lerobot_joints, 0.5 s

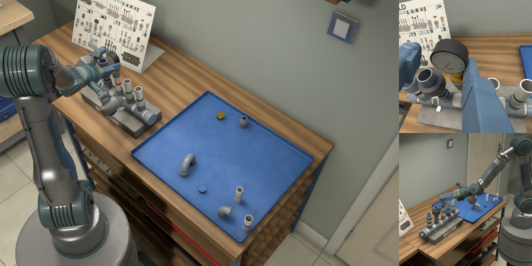R joints -47 8 134 -123 36 -7, 491 314 264, 87 21 -44, 0 -91 -42, 62. Torso joints 96. Base. Camera -138 -607 1209, 48 40 -78, 65 -76 1
{"j1.pos": -47.2, "j2.pos": 8.2, "j3.pos": 134.2, "j4.pos": -122.7, "j5.pos": 36.4, "j6.pos": -6.9, "grip.pos": 68, "t1.pos": 95.9, "forward.pos": 0.0, "left.pos": 0.0, "turn_left.pos": 0.0}

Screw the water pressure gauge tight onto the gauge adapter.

{"j1.pos": -47.3, "j2.pos": 7.5, "j3.pos": 134.9, "j4.pos": -122.5, "j5.pos": 36.4, "j6.pos": -6.9, "grip.pos": 69, "t1.pos": 96.0, "forward.pos": 0.0, "left.pos": 0.0, "turn_left.pos": 0.0}
